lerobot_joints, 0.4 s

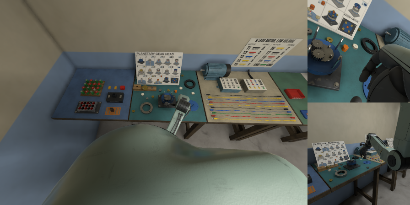R joints 48 0 112 4 -74 -5, 436 -351 989, 3 -2 -100, 73 -68 4, 20, tips 22 29 129, 23 83 131, 8 53 89, -13 48 80. Torso joints 808. Base. Camera 93 -23 1772, 48 -17 -86, -33 -94 0
{"j1.pos": 48.3, "j2.pos": 0.5, "j3.pos": 112.4, "j4.pos": 3.5, "j5.pos": -74.1, "j6.pos": -5.0, "grip.pos": 17, "thumb_x.pos": 22.4, "thumb_y.pos": 29.3, "thumb_z.pos": 129.0, "index_x.pos": 23.0, "index_y.pos": 83.3, "index_z.pos": 130.9, "middle_x.pos": 8.4, "middle_y.pos": 52.8, "middle_z.pos": 89.1, "ring_x.pos": -13.3, "ring_y.pos": 48.4, "ring_z.pos": 79.7, "t1.pos": 807.7, "forward.pos": 0.0, "left.pos": 0.0, "turn_left.pos": 0.0}

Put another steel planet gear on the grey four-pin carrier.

{"j1.pos": 50.8, "j2.pos": -0.3, "j3.pos": 111.1, "j4.pos": 6.8, "j5.pos": -72.5, "j6.pos": -10.0, "grip.pos": 17, "thumb_x.pos": 22.4, "thumb_y.pos": 29.1, "thumb_z.pos": 129.0, "index_x.pos": 23.0, "index_y.pos": 83.4, "index_z.pos": 130.8, "middle_x.pos": 8.4, "middle_y.pos": 52.4, "middle_z.pos": 88.8, "ring_x.pos": -13.3, "ring_y.pos": 48.1, "ring_z.pos": 79.0, "t1.pos": 807.7, "forward.pos": 0.0, "left.pos": 0.0, "turn_left.pos": 0.0}
